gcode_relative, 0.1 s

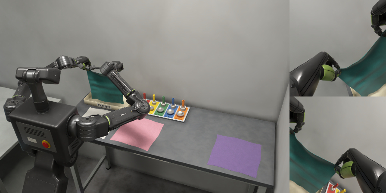R 581 -103 276, 41 7 -91, 90 13 41, 0, tips 15 44 123, 16 58 124, 7 44 66, -10 42 58, -22 41 52. L 580 100 274, 41 -6 -91, -90 11 -42, 0, tips 15 -45 123, 16 -58 124, 7 -45 65, -10 -42 58, -22 -41 53. Base. Camera -782 -875 1172, 75 32 -57, 37 -93 -5

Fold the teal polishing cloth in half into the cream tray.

T1 G91 G1 X-2.1 Y-0.6 Z-8.0
T2 G91 G1 X-1.5 Y0.1 Z-7.7
